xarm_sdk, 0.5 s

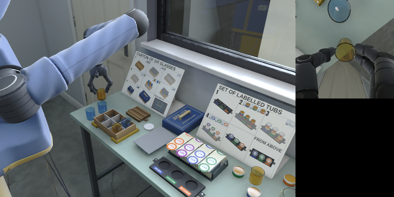R 581 282 97, 1 0 -100, -82 57 -1, 48, tips 0 -36 176, 15 35 178, -15 35 178. Base. Camera 37 -1097 931, 46 71 -53, 84 -55 -1
arm.set_servo_cartesian([581.2, 281.5, 96.8, -179.7, 0.3, -125.0])
arm.set_gripper_position(267)
arm.move_thumb(0.0, -35.6, 176.3)
arm.move_index(15.2, 34.5, 177.9)
arm.move_middle(-15.2, 35.1, 177.9)
base.move(0.0, 0.0, 0.0)

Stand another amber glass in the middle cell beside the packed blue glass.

arm.set_servo_cartesian([576.7, 224.5, 152.4, -179.7, 0.3, -125.0])
arm.set_gripper_position(187)
arm.move_thumb(0.0, -25.7, 173.9)
arm.move_index(15.2, 26.8, 176.2)
arm.move_middle(-15.2, 27.2, 176.7)
base.move(0.1, -0.1, 0.0)
